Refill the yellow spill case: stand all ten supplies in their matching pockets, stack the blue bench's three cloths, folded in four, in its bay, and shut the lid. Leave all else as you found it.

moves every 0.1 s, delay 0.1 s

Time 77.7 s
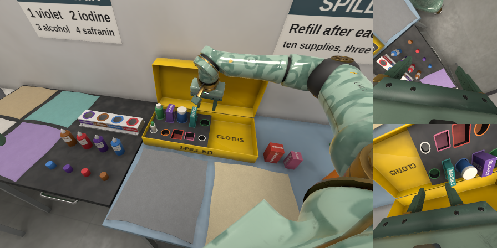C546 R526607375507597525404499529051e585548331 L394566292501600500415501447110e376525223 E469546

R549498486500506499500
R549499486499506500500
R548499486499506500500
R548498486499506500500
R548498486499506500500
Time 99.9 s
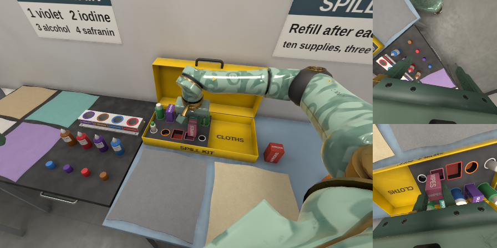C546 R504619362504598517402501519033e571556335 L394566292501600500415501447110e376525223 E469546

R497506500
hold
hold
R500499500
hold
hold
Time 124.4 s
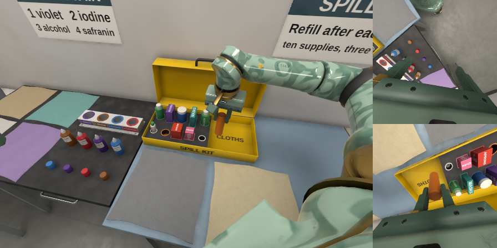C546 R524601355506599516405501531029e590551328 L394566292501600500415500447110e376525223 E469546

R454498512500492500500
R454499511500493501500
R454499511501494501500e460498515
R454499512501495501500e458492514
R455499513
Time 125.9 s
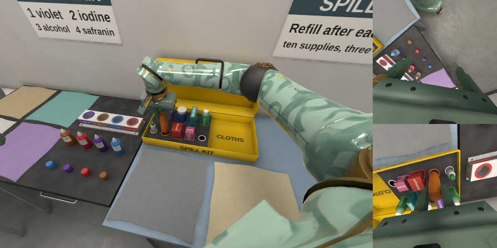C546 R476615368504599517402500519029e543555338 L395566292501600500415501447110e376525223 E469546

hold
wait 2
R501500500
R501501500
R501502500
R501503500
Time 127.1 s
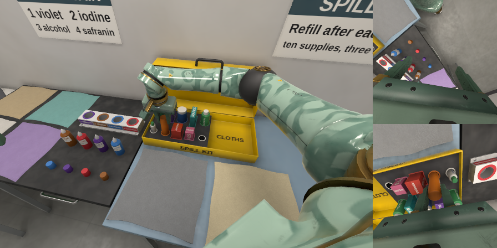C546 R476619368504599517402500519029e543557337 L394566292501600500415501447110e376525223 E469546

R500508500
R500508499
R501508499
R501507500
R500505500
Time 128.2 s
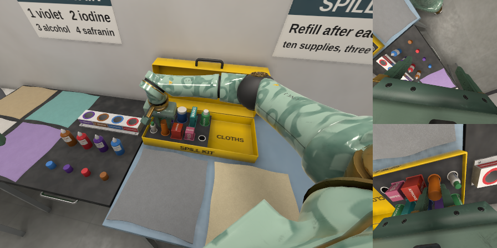C546 R476624368503599517402500519029e543560336 L394566292501600500415501447110e376525223 E469546

hold
hold
hold
hold
R501492500
R501484499
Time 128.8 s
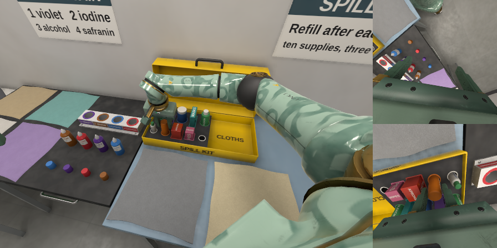C546 R476623368503599517402500519036e543559337 L394566292501600500415501447110e376525223 E469546

R503476497
R506473494500500500503
R515473489
R524476484500501499500
R535483484500503499500
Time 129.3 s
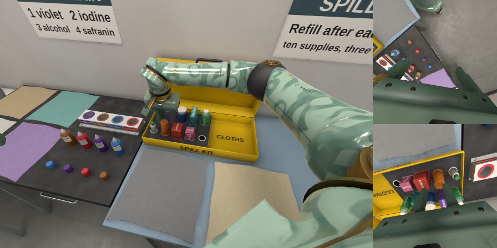C546 R482610363503598517402500520039e551552339 L394566292501600500415501447110e376525223 E469546

R543491485499505500500
R547497487499506500500
R549499488499506499500
R549500488499506499500
R549500488500507500503
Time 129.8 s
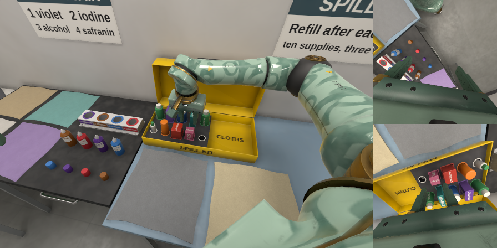C546 R506608357505599517404500529039e574549335 L394566292501600500415501447110e376525223 E469546

R549500488500507500500
R549499489499507499500
R548499489499507499500
R548499488500507500500
R549499488500506500500
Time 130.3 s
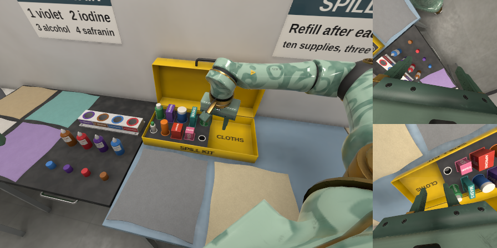C546 R531607351507598516409500541042e597546324 L394566292501600500415501447110e376525223 E469546

R549499489500506500500
R548500489499507499500
R548500488499507499503
R548500488500507500500
R548499488500507500500
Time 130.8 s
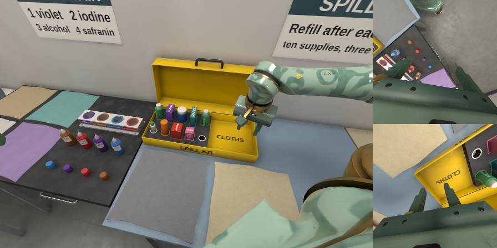C546 R557607346508598515414499551045e616539305 L394566292501600500415501447110e376525223 E469546

R548499486500507499500
R547500486500508499500
R546500486500509500500
R546501485500510500500
R546501484501510499500e510488459
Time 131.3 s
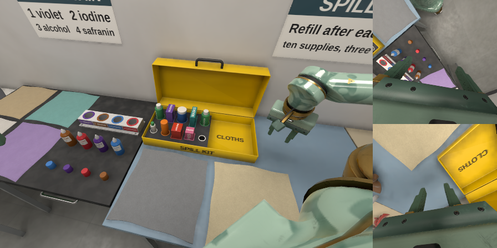C546 R582607339511598514423500564045e625530283 L394566292501600500415501447110e376525223 E469546

R546501484501510499500e507491460
R546500484500510499500e505491462
R547500484500509499503e502492465
R547501485501509499500e501493466
R547501484501510499500e499495469
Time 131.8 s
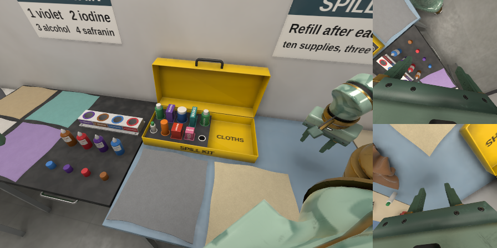C546 R607608330515598513435500576048e628526263 L394566292501600500415501447110e375525223 E469546

R546501483500510499500e498494473
R545500483500509499500e498496474
R544500480500508500500e497497473
R542500476500507500500e496499473
R540500472500506499500
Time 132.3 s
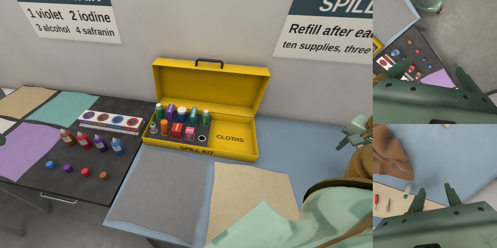C546 R630608320517598511448500585048e627524249 L394566292501600500415501447110e375525223 E469546

R539500471500506499500
R538500471500506500500e494499477
R537501472500506500500e494502479
R532506477500504500500e496501487
R525513484500503500500e499497500
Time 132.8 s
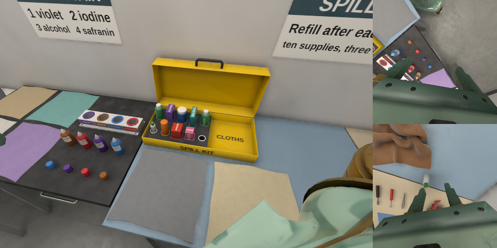C546 R650609306518598509456500590048e624524238 L394565292501600500415501447110e375525223 E469546

R517518491e502496508
R512520496500501499500e503498512
R508518498e503497512
R505514499e503498513
R503507500e502498508
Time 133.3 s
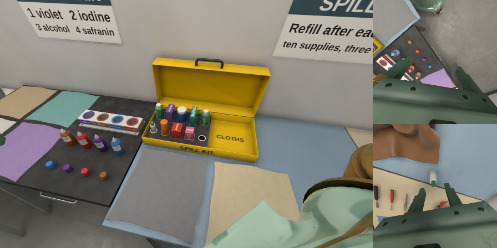C546 R656619303519598509458500591048e625523243 L394565292501600500415501447110e375525223 E469546

hold
hold
R500500499
R500501499500500500494
R502504499
R504508499500500500494e502502506
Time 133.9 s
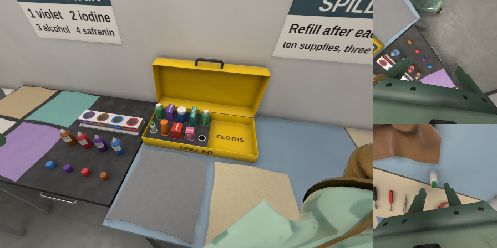C546 R657621303519598509458500591040e625523244 L394566292501600500415501447110e376525223 E469546

R503513499e502504507
R501516500
R501517500
R500516500
R500514500
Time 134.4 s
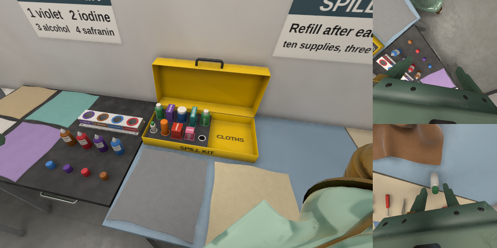C546 R658628303519598509457500590040e627527248 L395565292501600500415501447110e376525223 E469546

R500511499500500500497
hold
R499502500
hold
hold
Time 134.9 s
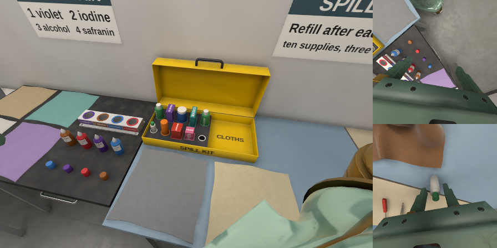C546 R658631303519598509457500590037e627529249 L394565292501600500415501447110e376525223 E469546

hold
hold
R500499499500500500494
hold
R500500500500500500494
hold
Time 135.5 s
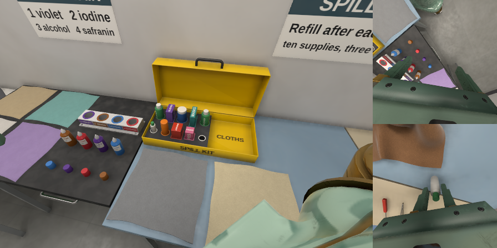C546 R658631303519598509457500590025e627529249 L395565292501600500415501447110e376525223 E469546

R500500500500500500494
hold
R501499500500500500494
hold
hold
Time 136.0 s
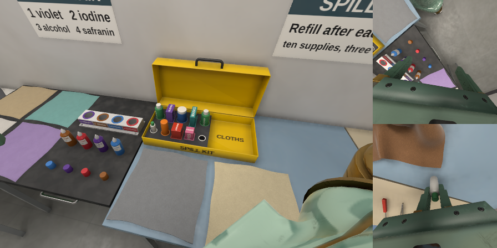C546 R658631303519598509457500590021e627529249 L394565292501600500415501447110e375525223 E469546

hold
R499494499
R499487500
R499480501
R498475503e497488494
R492471510
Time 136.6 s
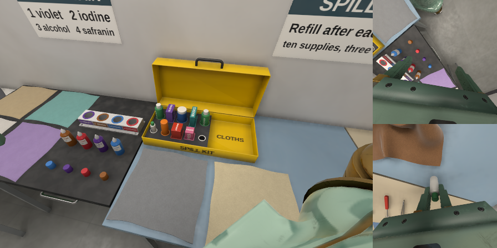C546 R658625303519598509457500590021e626524247 L394565292501600500415501447110e375525223 E469546

R486470518
R479474523500499500500
R473480525500497500500
R466488524500494500500e500493511
R460495522500492501500e501498512
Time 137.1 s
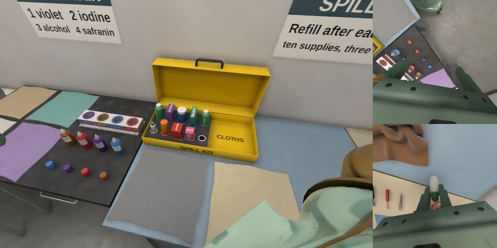C546 R647612314519598509455500589021e625516251 L394566292501600500415500447110e376525223 E469546

R457498520500491501500e501499514
R456499520500491500500e501499516
R457498520500491500500e502501517
R457498520500491500500
R457499519500491500500
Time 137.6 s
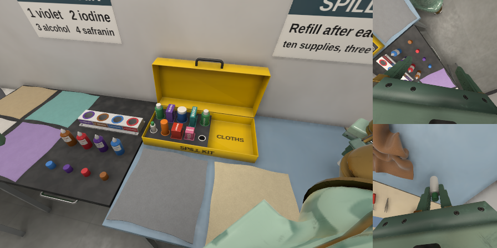C546 R624611325517598512441500581021e626516261 L394565292501600500415500447110e376525223 E469546

R457499519500491501500
R457499519500491501500
R456499517500490500500e500511527
R455500516500490500500
R455500515501490500500
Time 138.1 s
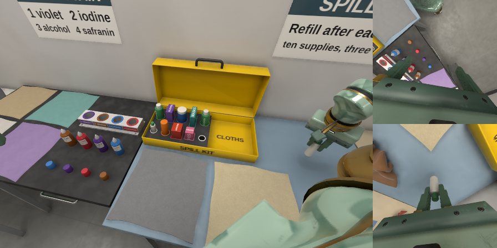C546 R601611334515598514428501569021e625520275 L394565292501600500415500447110e376525223 E469546

R455500515500490500500
R455500515500490500500
R455500515500490501500
R455500515500490501500
R455500515500490500500
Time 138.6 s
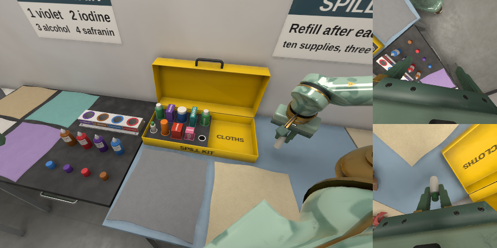C546 R577611342512598517417500555021e621529293 L394565292501600500415500447110e376525223 E469546

R455500515501490500500
R455500515501489500500
R455500515500490500500
R455500515500490500500
R455501515500490501500
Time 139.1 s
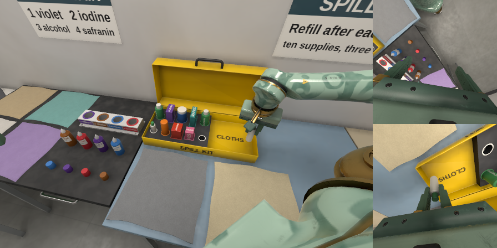C546 R550611351508598519407501538021e611544311 L394565292501600500415500447110e376525223 E469546

R454501513501491501500e468521530
R454502511501492500500
R455502511501492500500
R458504510500493500500
R464506509500494500500
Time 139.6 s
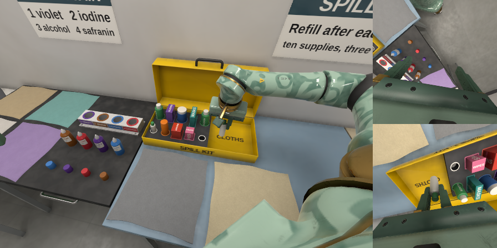C546 R529613357505598520403500524021e593554326 L394566292501600500415500447110e376525223 E469546

R471509507500496500500
R479513504500497500500
R486515503
R491514502
R494511501501500501500
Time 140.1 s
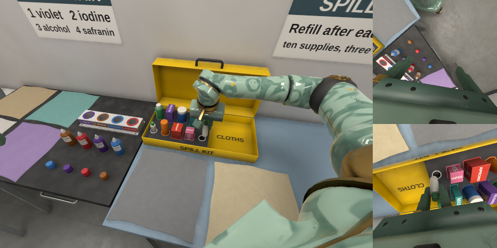C546 R516619360505598520402501519021e583559330 L394566292501600500415501447110e376525223 E469546

R497506499
hold
hold
hold
R501500501
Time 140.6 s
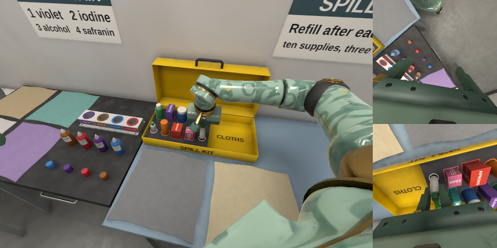C546 R515621360504598520402500519021e582560330 L394566292501600500415501447110e376525223 E469546

R501501501
R501502501
R501503500
R500504499
R500505499
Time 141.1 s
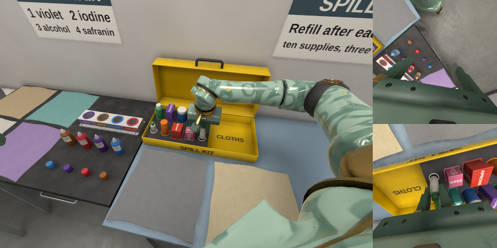C546 R515623360504598520402500519021e582561330 L394566292501600500415501447110e376525223 E469546

R500505500
R500506500
R500507500
R500509500
R500508499
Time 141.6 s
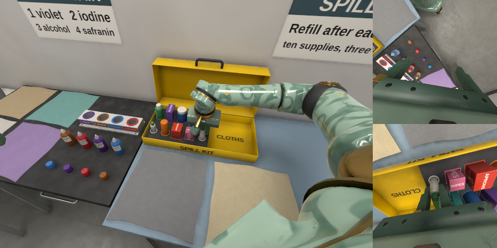C546 R515627361504598520402500519021e582562329 L394566292501600500415501447110e376525223 E469546

R500508499
R500507499
R500506500
hold
hold
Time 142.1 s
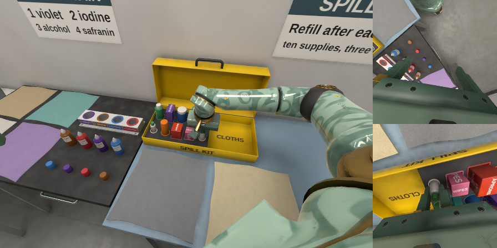C546 R515630361504598520402500519021e581564329 L394566292501600500415501447110e376525223 E469546

hold
R501499499500500500510
R501499499500500500507
R500500500
R500500500
hold
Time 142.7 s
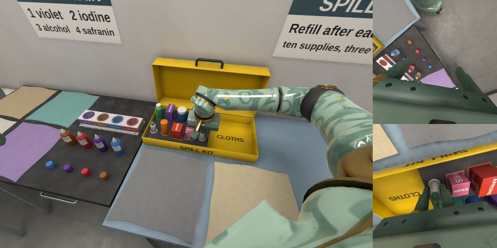C546 R515630361504598520402500519028e581564329 L394566292501600500415501447110e376525223 E469546

hold
R500492499
R500483499
R500476498499501500500
R501472496498502500507
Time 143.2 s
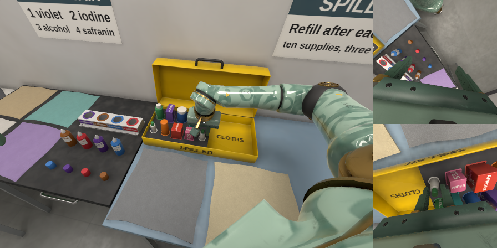C546 R515624360504598520402500519028e582561330 L394566292501600500415501447110e376525223 E469546

R502469494497503501500
R503469491496503501512
R503472488495504501500
R503476488494505501504
R503481489495505501500
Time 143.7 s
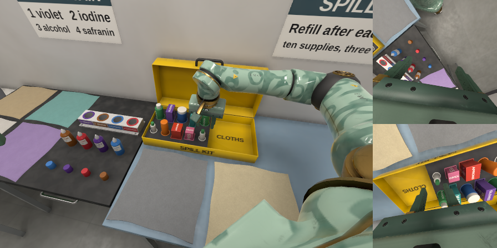C546 R516609355503599513403500526045e585555330 L394566292501600500415501447110e376525223 E469546

R503485491496504501500
R502491495
R500496498
R500499499499500500500
hold
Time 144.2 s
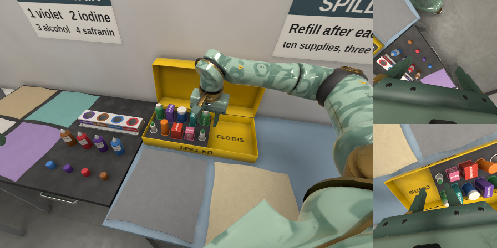C546 R517605353502600509404500529045e586553330 L394566292501600500415501447110e376525223 E469546

hold
hold
B498499494
R500500500 B495497484
B491495472
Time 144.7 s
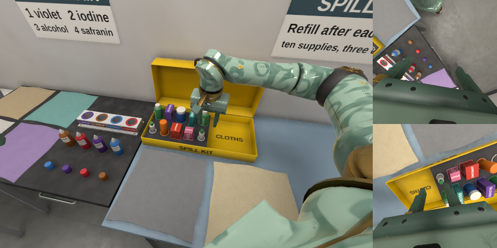C546 R517605353503600508404500529045e586553330 L395566292501600500415501447110e376525223 E469546

B487493460
B483492450
B480491441
B478490433
B476488426
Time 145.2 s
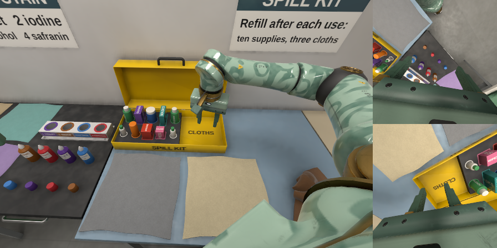C546 R517605353503600508404500529045e586553330 L395566292501600500415501447110e376525223 E469546

B474488422
B473488420
B473488420
B474487422
B475488425
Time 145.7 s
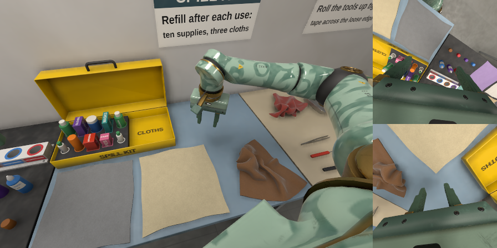C546 R517605353502600508404500529045e586553330 L394566292501600500415501447110e376525223 E469546

B477489430
B479490436
B482491446
B485493456
B489494466
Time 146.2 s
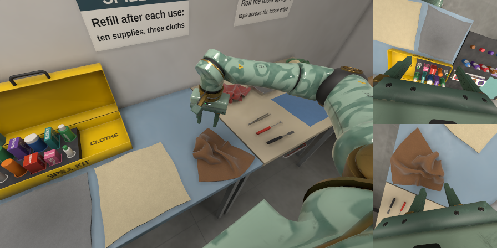C546 R517605353502600508404500529045e585553330 L394565292500600500415500447110e375525223 E469546

B493496478
B497498490
hold
hold
hold
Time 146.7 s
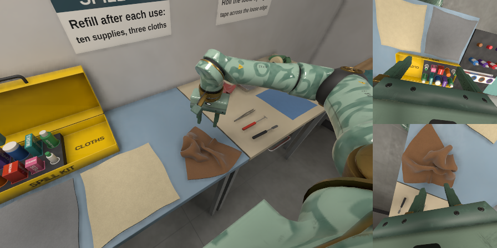C546 R517605353502600508404500529045e586553330 L395566292501600500415501447110e376525223 E469546

hold
E501500
E516501
E544504
E577507
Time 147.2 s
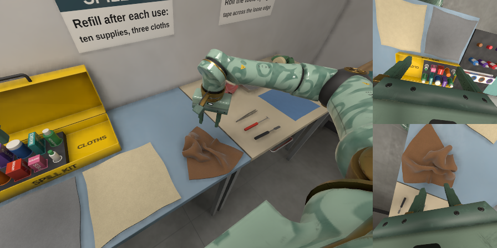C546 R524605352503600508406500535045e591553325 L398565298501600500412501452110e375525230 E472546

E599509
E602509
E584508
hold
hold
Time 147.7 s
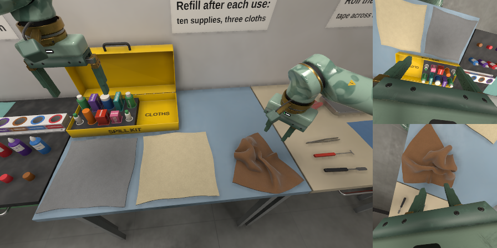C549 R576604329506600506431500573045e624552275 L439565336501600500400501496110e389524285 E498549

hold
hold
hold
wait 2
R497500500500501500500 L501502499500502500500
R494501500500502500500 L503506498500505500495
